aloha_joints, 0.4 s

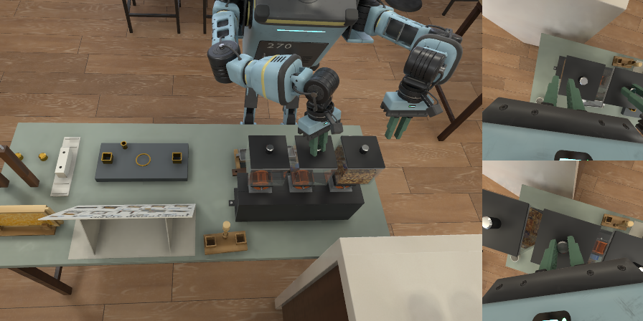R joints 123 8 -73 63 81 -92 25, 628 -8 389, 30 17 -94, 50 -87 0, 21. L joints 134 27 -80 71 88 -101 45, 617 191 455, 31 1 -95, 1 -100 -1, 17. Torso joints 432. Base. Camera 1146 -321 1210, -50 9 -86, 4 100 8
[2.333, 0.475, -1.399, 1.246, 1.533, -1.767, 0.777, 0.15, 2.147, 0.136, -1.276, 1.106, 1.420, -1.608, 0.439, 0.19, 0.432, 0.000, 0.000, 0.000]

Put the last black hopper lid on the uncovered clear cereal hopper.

[2.333, 0.474, -1.399, 1.244, 1.533, -1.767, 0.776, 0.15, 2.145, 0.132, -1.275, 1.094, 1.426, -1.611, 0.434, 0.36, 0.432, 0.000, 0.000, 0.000]
